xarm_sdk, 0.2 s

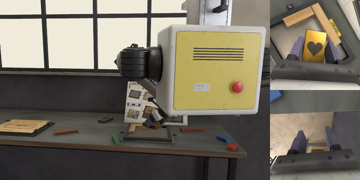R 440 -394 974, 1 10 -99, 100 -6 0, 49. L 447 96 925, 56 48 -67, 65 -76 -1, 55. Base. Camera -685 307 1288, 98 -10 -15, -10 -100 1
right.set_servo_cartesian([440.2, -394.2, 973.9, 179.8, -5.9, 86.5])
right.set_gripper_position(442)
left.set_servo_cartesian([447.1, 95.8, 924.9, -179.5, -47.6, 39.9])
left.set_gripper_position(495)
base.move(0.0, 0.0, 0.0)

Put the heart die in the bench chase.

right.set_servo_cartesian([440.2, -393.9, 973.8, 179.9, -5.9, 86.5])
left.set_servo_cartesian([454.1, 109.0, 924.9, -179.5, -47.6, 29.9])
left.set_gripper_position(404)
base.move(0.0, -0.1, 0.0)
